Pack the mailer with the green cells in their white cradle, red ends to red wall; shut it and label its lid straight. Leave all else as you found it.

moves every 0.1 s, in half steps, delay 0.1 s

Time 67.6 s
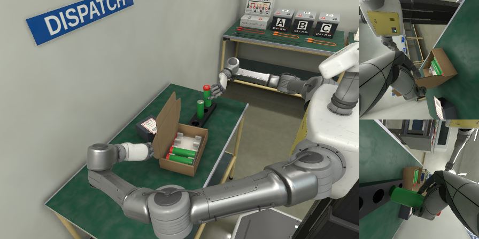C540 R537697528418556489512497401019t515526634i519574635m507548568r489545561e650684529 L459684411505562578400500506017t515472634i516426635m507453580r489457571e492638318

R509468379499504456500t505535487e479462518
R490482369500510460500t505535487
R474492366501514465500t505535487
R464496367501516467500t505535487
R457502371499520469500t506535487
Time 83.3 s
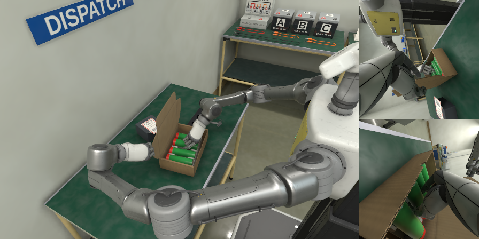C540 R503728460443580516472499404019t515527634i516575635m507549568r489547560e610691518 L459684410505562579400500506017t515472634i516426635m507453580r489457571e492638318

R502502499t501527492i504474492
Rt500509498i501491498
R502500499t500499500i500501500
R502498499
Rt500499500i500501500
Rt500499500i500502500
R502498499t499497500i500503500
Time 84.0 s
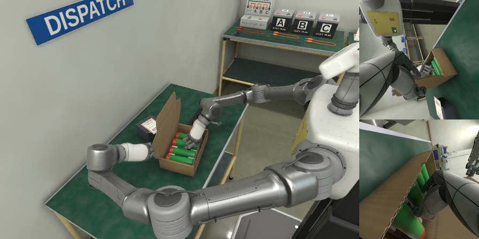C540 R503728460443580516472499404021t514525634i515576635m507549568r489547560e610691518 L458684410505562579400500506017t515472634i516426635m507453580r489457571e492638318

R502488499i500504500
R502472499t499496499
R503442503500494500500i500503499
R503418513499488498500t500498500i501500500m500499503r500499503
R510416542496474498500t500500501i501498500m500499506r500499505
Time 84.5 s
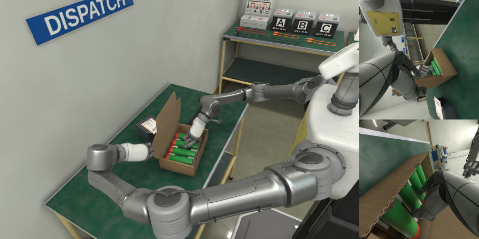C540 R503722460443581515473499404026t514522634i515580635m507549568r489547560e609688519 L458684410505562579400500506017t515472634i516426635m507453580r489457571e492638318

R515428572494460500500t500501501m500500506r500499506
R517440602493452504500m500500507r500499506
R517448618492450507500t500501500m500500506r500499505
R512452624492450509500m500499505r500498504
R508450625493450514500m500500502e466470500
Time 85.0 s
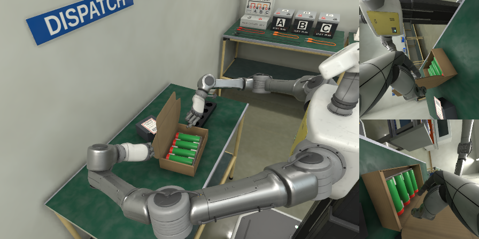C540 R506703480440580490509495401024t514522634i516579635m507548577r489545569e611679526 L459684410504562579400500506017t515472634i516426635m507453580r489457571e492638318

R501446618494452518500t500501500m500500502
R492444604497458521500r500500501
R481444582498464523500
R473448558500470521500
R472464532502480517500
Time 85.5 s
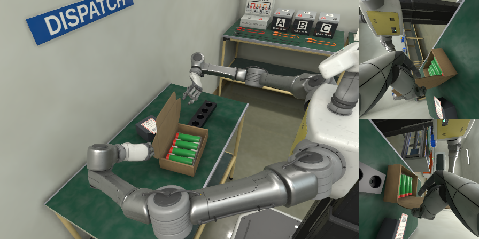C540 R505688508438567460550495414023t514523634i516579635m507547580r489543571e599668525 L459684411504562578400500506017t515472634i516426635m507453580r489457571e492637318

R477482510502488511500
R487494500
hold
hold
hold
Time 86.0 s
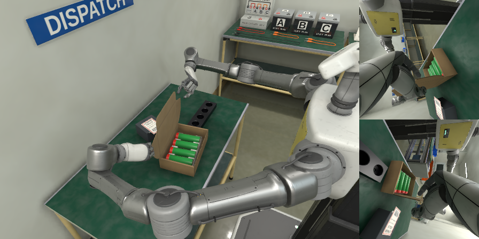C540 R499683512437562453560500420023t514523634i516579635m507547580r489544571e589661522 L458684410505562579400500506017t515472634i516426635m507453580r489457571e492637318

hold
hold
R503498497
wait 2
R502504493501496502500t501502500i500499500 L511506501500494500500
R500510484500490500500t501505500i500496500 L520516504500488500500i500501500
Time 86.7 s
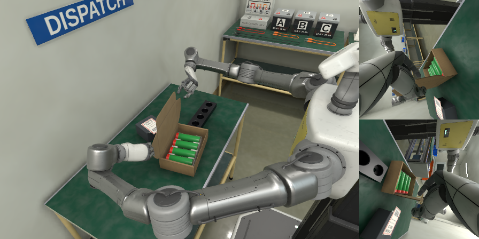C540 R499683512437562453560501420023t514523634i516579635m507547580r489544571e590661522 L459684411504562579400500505017t515472634i516426635m507453580r489457571e492637318

R495512476498488501500t501505500 L528524505500482500500t500493499i501508499m500500499r500500499
R491514468498488501500t501505500i500496500 L535528507502478499500t500500501i500501500m500500501r500499500
R491510463i500496500 L532518522503484500500t500498501i500502501r500499500
R491502463i500496500 L524504537t500491498i501509498m500500499r500500499
R495500473t500504499m500500499 L517498535t500499500i500501500m499500500r500501500
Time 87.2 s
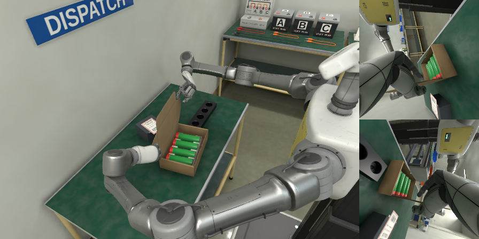C540 R497686504441561448567500425014t515530634i517573635m507547580r489544571e585662518 L465690415492561579400500490013t515470634i516429636m507453580r489456571e495639309

R500500484t501511497i501491498m500500497r500500497 L510498523
R501498492t500499500i499500500m499500500r500499500 Lm500500501r500500501
Rt500503499i500496499m499500500r500500499 L504498502
Rt499494501i499503501m500500502r500500502
hold
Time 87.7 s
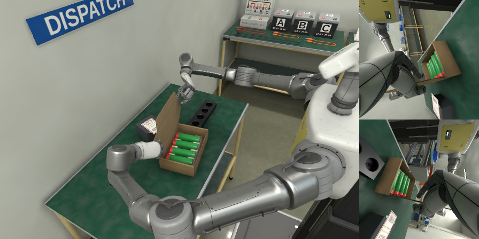C540 R495686500441561448566500425007t516535633i517568635m506547579r489543570e585663518 L467690419493561579400500490012t515469634i517430635m507453580r489457572e494640312

Rt499496501r500500501
hold
Rt500503500i500497500 Lt501496500i500503500
Rt501505500i501495500 Lt501495500i500504500
Lt501495500i500504500
Rt500504500i500495500 Lt501496500i500505500
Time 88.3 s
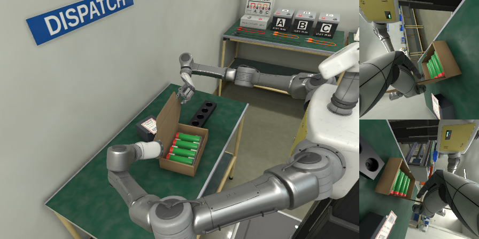C540 R495686501441561448566500425008t516533634i517568635m507547580r489543572e585663518 L467690419493561579400500490008t516466634i517432635m507453580r489457572e494640312

Rt500503500i500495500 Lt500496500i500504500
Rt500503500i500495500 Lt501496500i501505500
Rt501503500i501495500 Lt501496500i501505500
Rt501503500i501495500 Lt501496500i501505500
Rt501503500i501495500 Lt501496500i500505500
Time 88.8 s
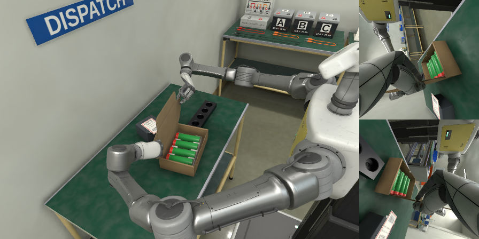C540 R495686501441561448566500425000t517538634i517561636m507547580r489543572e585663518 L467690419493561579400500490000t517460634i518439636m507453580r489457572e494640312

R504498499t500501500i500500499 Lt500499500i500504500
Rt500507498i501492497m500500499r500500499 Lt501492497i501508497m500500499r500500499
Rt501515494i502484493m500500496r500500497 L503498500t502484494i503515493m500500496r500500497
Rt502521492i504479491r500500497 Lt502478491i504520490
Rt502519492m500500497r500500497 Lt502480492m500500496r500500497
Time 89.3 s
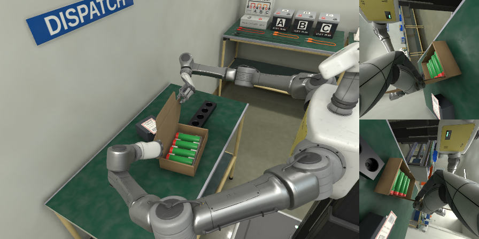C540 R496686500441561447567500425000t517541634i518558635m507547579r489543570e585663518 L467690419493561579400500491000t517458634i518442635m507453579r489457570e494640312

Rt502518493i504480491m500500497r500500497 Lt502479492m500500497r500500497
Rt502518493m500500497r500500497 Lt502479492m500500497r500500497
R507498499500502500500t502518493m500500497r500500497 L506498498500498500500t502479492m500500497r500500497
R511498498500506500500t502519493m500500497r500501497 L513498497500492500500t502480492m500500497r500499497
R520498493500514500500t502519493m500500497r500501497 L523498496500484500500t502480492m500500497r500499497
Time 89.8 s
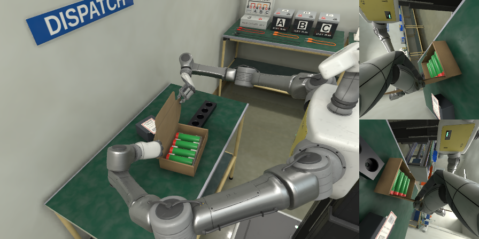C540 R496686500441561448566500425000t517541633i518557635m507547574r489543565e585663518 L467690419492561579400500490000t517457634i518443635m507453573r489457566e494640311

R531500487500522500500t502519492m500500497r500501497 L534500494501474502500t502480492m500500497r500499497
R535500480500526503500t502519492m500500497 L544502496503468503500t502480492m500499497
R537502473498530504500t502519493m500501497r500501498 L551502501504466502500t502479492r500499498
R537502466497532503500t501520492i503482492 L552504508505466503500t502479492m500499498
R534504460497532503500t502521492i503484493r500502499 L550504515507466505500t502479492r500498499
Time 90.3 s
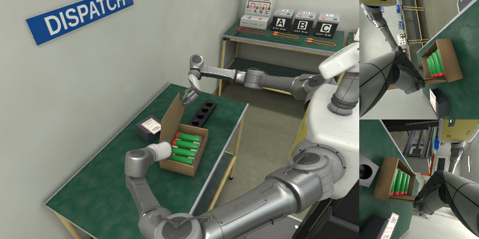C540 R502687497431561461550501413000t517540634i518555634m507548569r489545561e602673525 L475691418473560575406499466000t517458634i518444635m507452569r489455561e500638298

R530506455495532504500t502521492 L548506519508466506500t501479491i503518492
R526508457497532505500t502520492e558542500 L547508523508468509500t501480492
R522510455498532507500t502519492 L545510527508468512500t501481492
R515510453498534507500t502519493i501483492 L540512531507468515500t501482493i500520491
R515514456497534508500t502518493 L536516527507472520500t501482492
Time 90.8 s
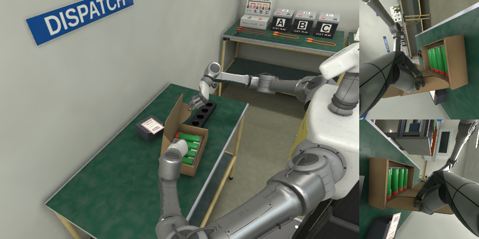C540 R509689487420558484520501402000t517542633i520555635m507549568r489547560e621682527 L485693422446553565422496438000t518456633i522443636m507452567r489453560e502639293

R520520462498530510500t502518493 L534520518505478527500t502482493i501521490e480510538
R529526470500524513500t502518493 L535524507502484533500t502482493e483522536
R533532477499514514500 L533530498500494537500t502482493
R535534486499506511500 L529532491499500535500t502482493
R532536491501502510500 L525534489499502533500t502482493
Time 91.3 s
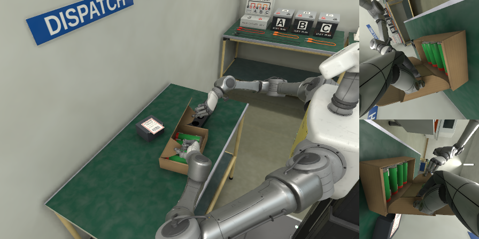C540 R514694480413549505494500400000t517542633i520556635m507549568r489547560e635689526 L493698424423533555438481424000t518456633i518442635m507452567r489453560e499643300

R526530493501500507500 L519528491499504527500t502482493
R520522496500500506500 L513520494499504520500t501482493
R512514495 L509510498499502511500t501482493
L507504499t501482493
Lt501482493
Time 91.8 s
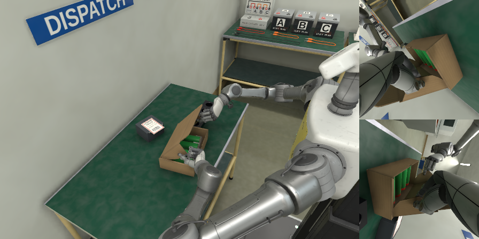C540 R519700479410543507492500400000t517542633i521556635m507549568r489547560e644695522 L497704422419516556442469425000t518456633i518442635m507452567r489453560e499651301

Lt501482493
Lt501482493
R506502498t502510497i500490496 Lt501482493
R507502496t500501500i500499500 Lt501482493
Rt500499500i500501500 Lt501482493
Lt501482493
R504500499t500501499i500501500 Lt501482493
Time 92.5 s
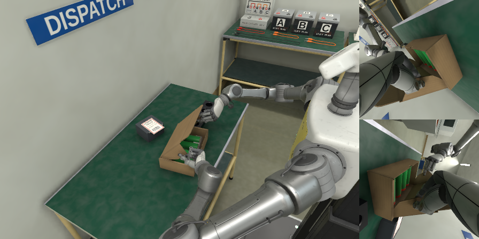C540 R520701478410543507492500400000t517539634i521556636m507549568r489547560e645695522 L497704422418516556442469425000t517456633i518442635m507452567r489453560e499651301

Rt500501499i500502500 Lt501482493
R506500498t500498499i500506500m500500501 Lt501482493
R513500497t499496499i498509500m500499506r500498505 Lt501482493
R530496498502496499500t499495500i497508500m500498508r500497507 Lt501482493
R551490501505490496500m500499508r500497507 Lt501482493
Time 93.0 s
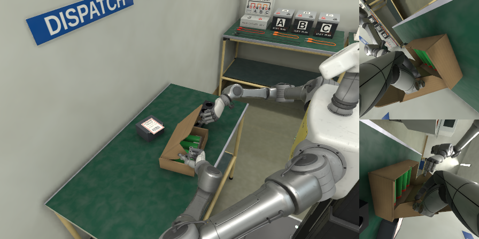C540 R521701478410544507493500400003t516535633i520562635m507548570r489546561e646695522 L497704422418516556442469425000t517456633i518442635m507452567r489453560e499651301

R564476498508480491500t500500501m500500502r500499506 L504500502t501482493
R568456486513464484500i499500500m500500502 Lt501482493
R559434473514452480500t500503500i499500500m500500502 Lt500482493
R540422460513446478500r500500501 Lt500482493
R519414455511442480500t500501500m500500502r500500501 Lt500482493i504521490
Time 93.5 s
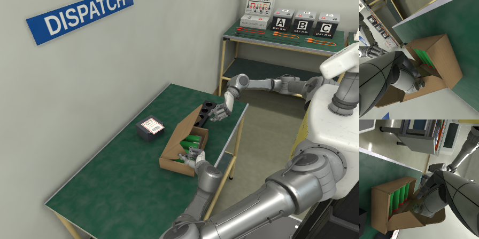C540 R537693474416553489518508402007t516534634i517567635m507547577r489544570e649683529 L497704422418516556442468425000t517456634i518442635m507452567r489453560e499651301

R497410457510438481500m500500502 Lt500482493
R473414463506438482500 Lt500482493
R450420469503440485500 Lt500482493
R432430474500442487500 Lt500482493
R422446477498446489500 Lt500482493
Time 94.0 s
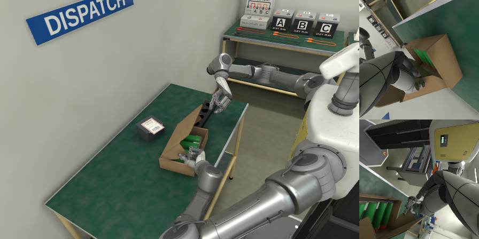C540 R534671463443567453568507427006t516534634i517567635m507547580r489544571e614668532 L497704422418516556442468425000t517457634i518442635m507452567r489453560e499651301

R425468475496454493500 L504500502498502501500t500482493
R440496470497464497500 Lt500482493
R465522475499476498500e440484462 Lt500482493
R493542485e485500489 Lt500482493
R515546493500506500500 Lt500482493
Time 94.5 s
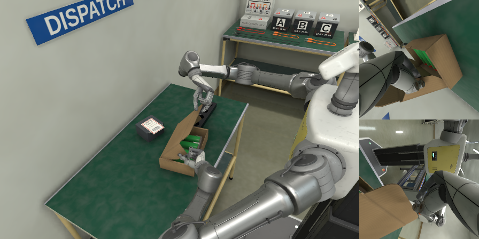C540 R518667455470568433591500459006t516534634i517567635m507547580r489544571e584659518 L497704422419516556442468425000t517457634i518442635m507452567r489453560e499651301

R529536491500518500500 Lt500482493
R532528488501524502500 Lt500482493
R531532487500526500500 Lt500482493
R526538488500528500500 Lt500483493i504522490
R521544490500530500500t501503500 Lt500483494
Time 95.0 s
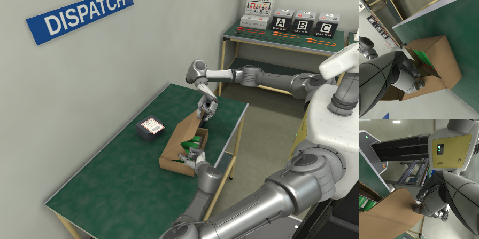C540 R523677452460569439584500445008t516532635i517567635m507547580r489544571e594666523 L497705421419516556442468425000t518456633i518442635m507452567r489453560e499651301

R512544492499532498500 Lt500484494
R503542495499534498500t501504499 Lt499484494
R497536497499528498500t501504499 Lt499484493
R497526500499520498500 Lt499484493
R498516501499512498500 Lt499484493
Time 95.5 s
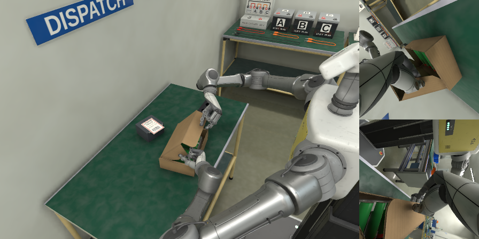C540 R524687451444569453565501424006t516535634i517567635m507547580r489544571e606673526 L497705421419516556442468425000t518456633i518442635m507452567r489453560e499651301

R501508502500506500500 Lt499484494
Lt499483494
Lt499483494
Rt500498501 Lt499483493
Lt499491497i502512496
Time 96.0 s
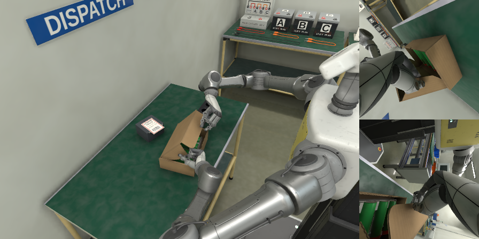C540 R524689451442568456560501420003t516537634i517567635m507547580r489544571e608674527 L497705421419516556442468425000t517456634i518442635m507452567r489453560e499651301

Rt500497501 Lt500500499i500501500
Lt500501500i500499500
Rt500496501 Lt500501500
hold
Rt499496501 Lt500501500i500499500
